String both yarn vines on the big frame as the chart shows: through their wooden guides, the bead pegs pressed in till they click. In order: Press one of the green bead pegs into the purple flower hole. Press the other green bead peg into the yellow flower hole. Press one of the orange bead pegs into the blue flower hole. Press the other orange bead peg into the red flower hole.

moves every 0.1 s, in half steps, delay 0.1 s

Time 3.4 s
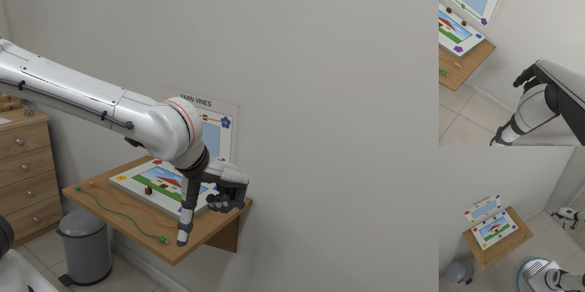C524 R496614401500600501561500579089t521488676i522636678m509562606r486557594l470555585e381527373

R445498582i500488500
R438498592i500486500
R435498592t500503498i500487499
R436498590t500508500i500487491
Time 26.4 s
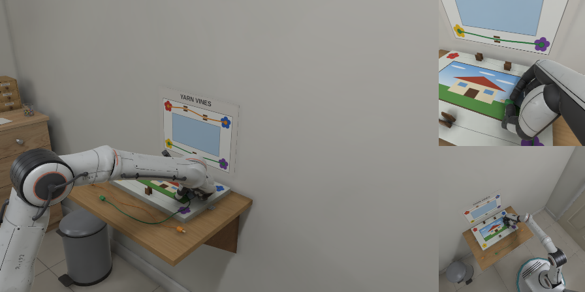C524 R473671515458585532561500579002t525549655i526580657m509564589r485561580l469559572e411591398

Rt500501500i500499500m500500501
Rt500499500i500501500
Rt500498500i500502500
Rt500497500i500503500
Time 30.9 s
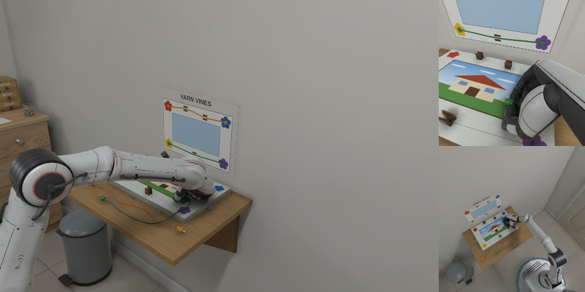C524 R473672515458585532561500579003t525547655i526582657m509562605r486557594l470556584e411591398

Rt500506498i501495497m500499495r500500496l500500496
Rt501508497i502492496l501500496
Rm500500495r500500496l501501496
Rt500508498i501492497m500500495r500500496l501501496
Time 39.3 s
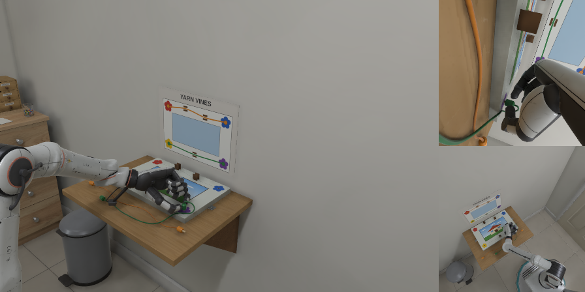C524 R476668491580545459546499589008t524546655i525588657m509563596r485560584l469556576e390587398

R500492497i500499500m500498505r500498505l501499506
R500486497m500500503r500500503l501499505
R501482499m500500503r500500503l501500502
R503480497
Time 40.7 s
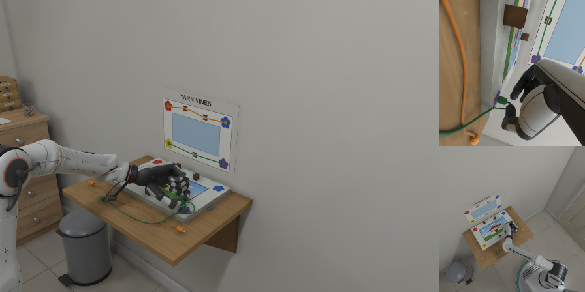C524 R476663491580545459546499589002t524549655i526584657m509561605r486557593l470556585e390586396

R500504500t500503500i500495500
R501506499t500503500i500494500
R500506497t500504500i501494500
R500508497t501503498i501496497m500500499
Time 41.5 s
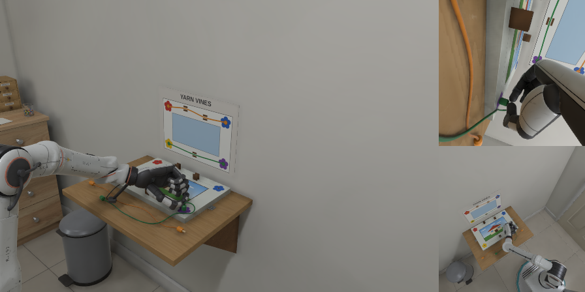C524 R476665491580545460546499589000t524553654i526578657m509561604r486557592l470556583e390586397

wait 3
R500508494t502503499m500500499r499501499l501501499
R500510494
R502512496497500500500
hold
R500512494
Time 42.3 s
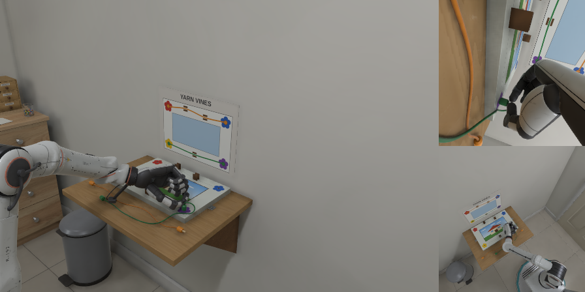C524 R476665491580545460546499589000t523553654i526578657m509562601r486558590l470557581e390586397

R500512494
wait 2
R500504494t501502500i500498499
R500494494t500500501i500499500
R499488496t500498500i500501500
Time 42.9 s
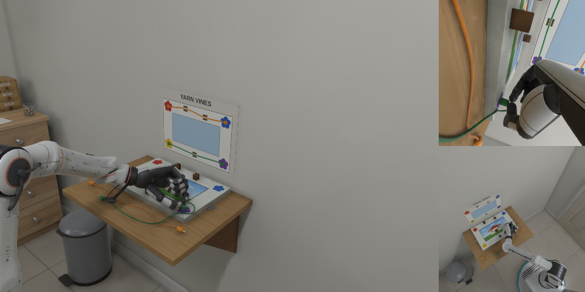C524 R476665491580544460545499589000t523553654i526578657m509562601r486558590l470557581e390586397

R494480500501500501500t500497500i500502500
R476460509504500507500t500494500i499507500m500500502r500500501l500500501
R457442515508500515500t500489500i498512499m500500503r500500503l500499502
R457446509513502523500i498511499m499500503
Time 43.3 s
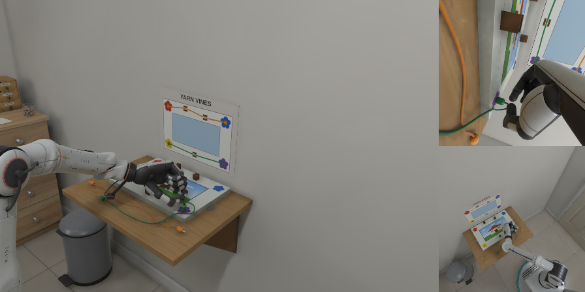C524 R474661492579547460546500589000t524551654i526581657m509561601r486558590l470557581e389586394

R466466501517504531500m499500502r500500502l500500502
R473478497518504535500t501498500i500502500r500500502l501500502
R475478496518502535500m500500501
R476480495518502535500
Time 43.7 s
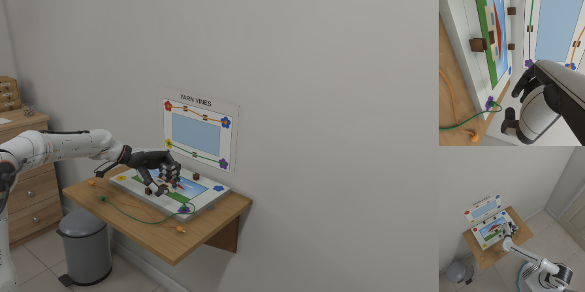C524 R466654494569563464547499588014t524541654i524592656m509561604r486557593l469556584e387584387

R475486493518504535500
R474492492520504534500
R474496489521504532500
R474502486520504534500
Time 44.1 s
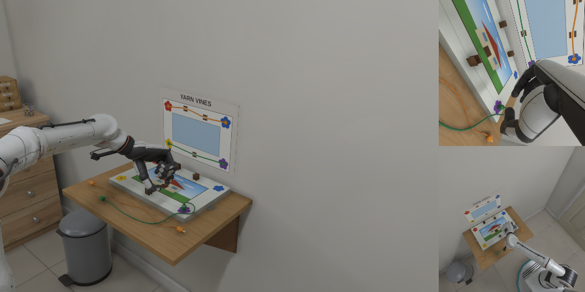C524 R458651494547585474549500587014t524541654i525592656m509561605r486557594l470556585e386583380

R472506485520504534500
R473510482521506532500
R474514480521506532500
R473516479521506532500
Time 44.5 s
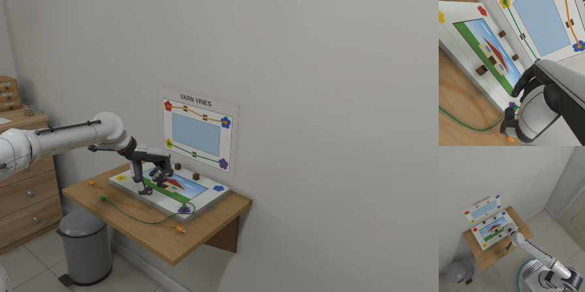C524 R450653491524596487552499586014t525541654i525592656m509561605r486557594l470556585e384583373

R471518480520506531500
R471520480520506534500
R471522477520506534500
R471522477521506532500
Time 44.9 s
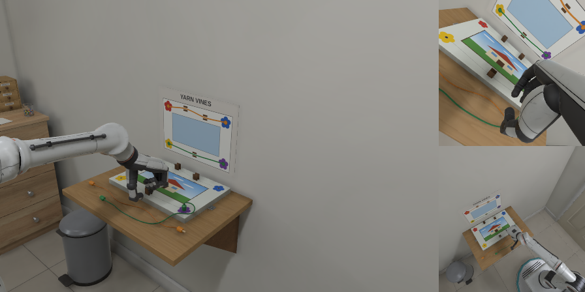C524 R444657489503600500555499583014t525541654i525592656m509561605r486557594l470556585e381583366

R471522477521506532500
R471522480520506534500
R473522482520504531500
R484514488512502519500
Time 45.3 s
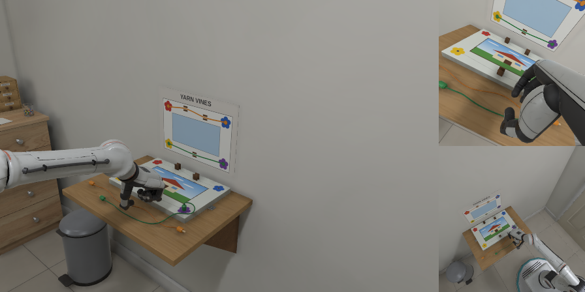C524 R435662485477596517559500581014t525541654i525592656m509561605r486557594l470556585e376584361

R495502494504502507500
hold
R500500500
hold
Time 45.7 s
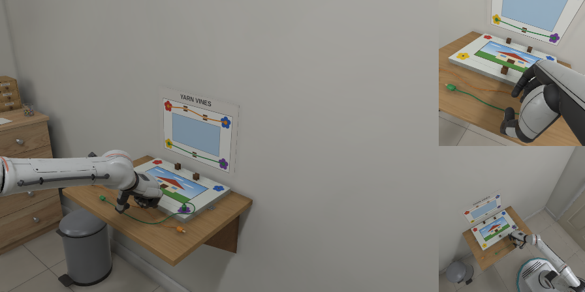C524 R433664483469592523560500580014t525541654i525592656m509561605r486557594l470556585e374584360

hold
hold
R501502499
hold
R500500500
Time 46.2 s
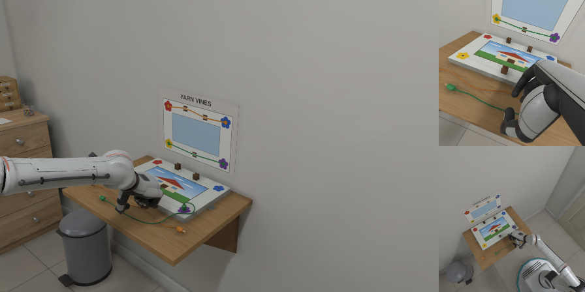C524 R433664483469592523560501580014t525541654i525592656m509561605r486557594l470556585e374584360

hold
hold
R481504515501502501500
R459510532504504504500
R449512539507504505500
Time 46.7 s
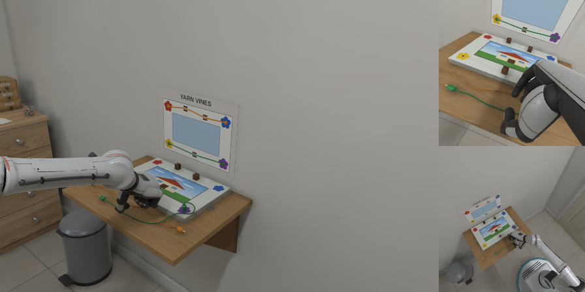C524 R432664484469592523561501580014t525541654i525592656m509561605r486557594l470556585e375584360

R450510537507504505500
R452510536507504505500
R452510536507504505500
R450510537505504506500
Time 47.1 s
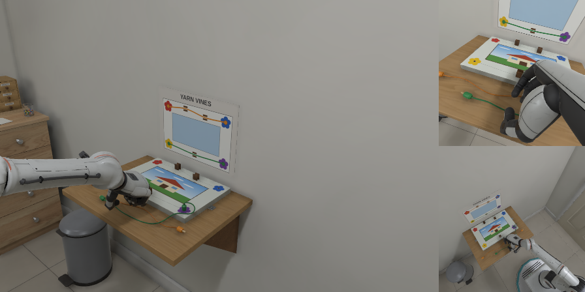C524 R420667494466590528563500577014t525541654i525592656m509561605r486557594l470556585e377584360

R450510537505504506500
R451510539507504505500
R450510537507504505500
R450510537507504505500
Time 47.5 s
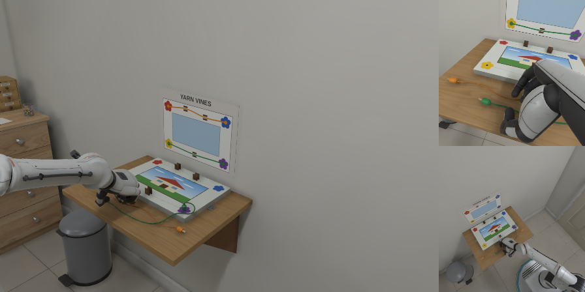C524 R410669501464588531565500576014t525541654i525592656m509561605r486557594l470556585e380584362

R455510533505504506500
R472506520504504504500
hold
hold
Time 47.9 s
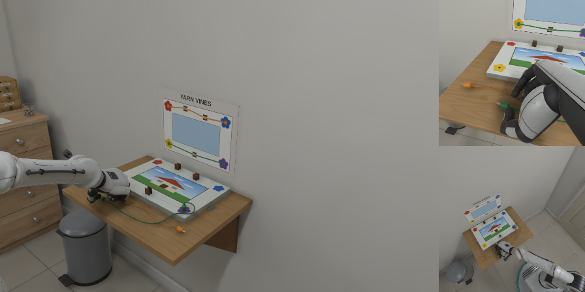C524 R400672509462585536568499573014t525541654i525592656m509561605r486557594l470556585e382583365

R501498499
hold
hold
R500500500
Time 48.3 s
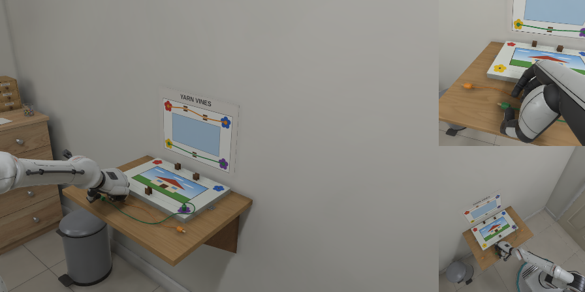C524 R400672510462585536568499573014t525541654i525592656m509561605r486557594l470556585e382583365

R499504501
R497506503
R494508503500498500500
R494508503
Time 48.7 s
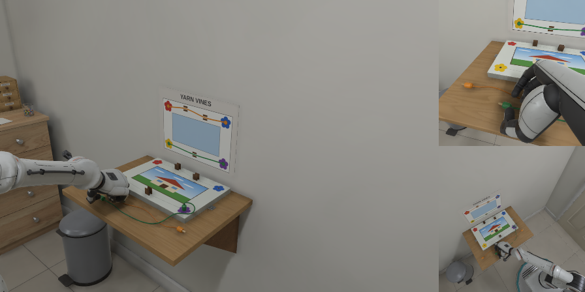C524 R399673510462585536568499573014t525541654i525592656m509561605r486557594l470556585e383583366

R496506504
R496506504
R497508503
R499510501
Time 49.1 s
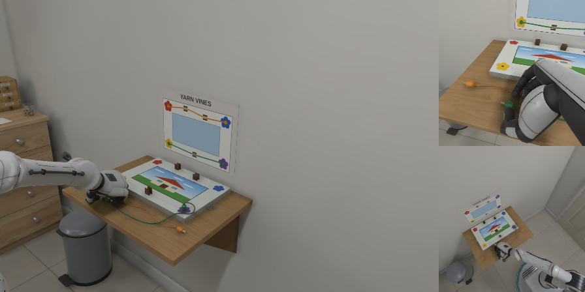C524 R398675511462585536567499574014t525541654i525592656m509561605r486557594l470556585e383583368

R499508501
R500506500
R500506497
R500504497
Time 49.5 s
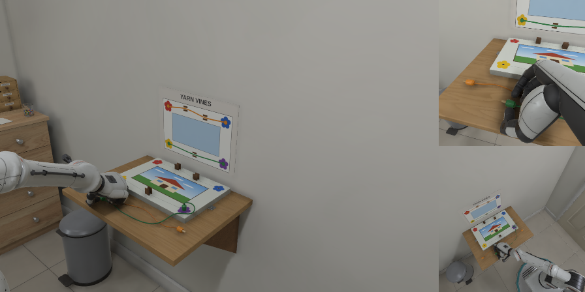C524 R398677512462585536567499574014t525541654i525592656m509561605r486557594l470556585e383583369

R500502500
R500502500
R501502499
R501504499
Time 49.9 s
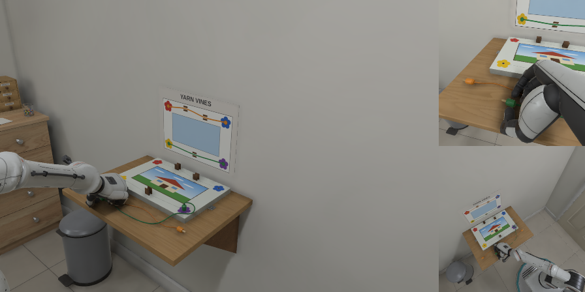C524 R398677512462585536567499574014t525541654i525592656m509561605r486557594l470556585e383583369

hold
R501498499
Rt499501501
hold
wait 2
